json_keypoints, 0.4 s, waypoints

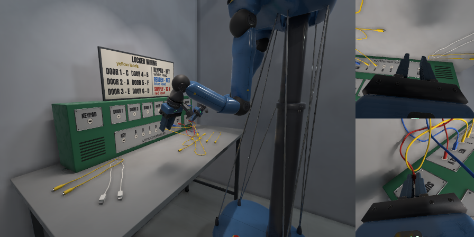R 610 -222 892, 35 60 -72, 0 77 64, 11. L 354 449 988, 47 -7 -88, 15 99 0, 30. Base. Camera -133 1027 1157, 57 -80 -17, -81 -58 -2
{"right": {"points": [567.6, -294.2, 978.4, 609.7, -233.6, 882.6, 609.6, -210.2, 902.2]}, "left": {"points": [297.6, 457.8, 1093.5, 357.4, 473.8, 987.7, 349.9, 424.6, 987.7]}, "base": [0.0, 0.0, 0.000]}

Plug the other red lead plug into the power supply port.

{"right": {"points": [573.5, -293.9, 978.8, 615.6, -229.4, 886.2, 615.6, -213.9, 899.2]}, "left": {"points": [297.6, 457.8, 1093.7, 357.3, 473.8, 987.9, 349.8, 424.6, 987.9]}, "base": [0.1, -0.1, 0.000]}
